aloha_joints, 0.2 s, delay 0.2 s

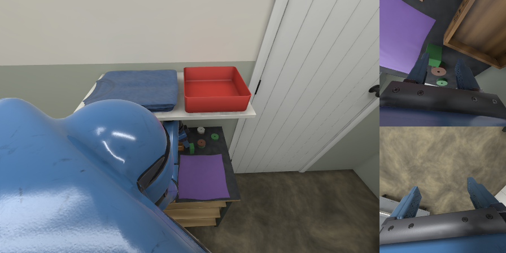R joints 22 19 84 0 -103 -22, 516 -396 -7, 0 0 -100, 0 100 0, 94. L joints 50 13 107 18 -112 -63, 407 514 82, 29 -9 -95, 34 94 1, 54. Torso joints 589. Head 52 46. Camera 80 63 776, 43 55 -72, 78 -62 0
[0.881, 0.233, 1.860, 0.310, -1.959, -1.092, 0.57, 0.392, 0.335, 1.458, -0.001, -1.793, -0.392, 1.00, 0.589, 0.899, 0.799]

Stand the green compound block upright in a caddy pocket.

[0.803, 0.237, 1.847, 0.318, -1.980, -1.163, 0.57, 0.392, 0.335, 1.458, 0.000, -1.793, -0.392, 1.00, 0.589, 0.896, 0.800]
